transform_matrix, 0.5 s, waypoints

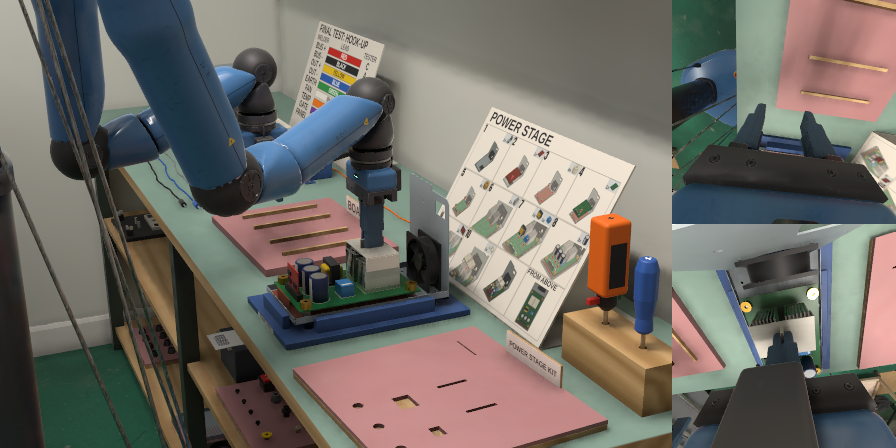R 477 12 119, 0 0 -100, -1 -100 0, 3. L 368 252 137, 0 0 -100, 100 0 0, 50. Base. Camera -138 -1462 704, 33 88 -33, 93 -36 -3
right matrix: 1.000 -0.007 -0.003 0.477 -0.007 -1.000 -0.001 0.012 -0.003 0.001 -1.000 0.119; gripper: 0.003
left matrix: -0.001 1.000 -0.001 0.368 1.000 0.001 0.001 0.252 0.001 -0.001 -1.000 0.137; gripper: 0.050
base: 0.000 0.000 0.000

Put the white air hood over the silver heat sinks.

right matrix: 1.000 -0.007 -0.003 0.478 -0.007 -1.000 -0.001 0.012 -0.002 0.001 -1.000 0.108; gripper: 0.000
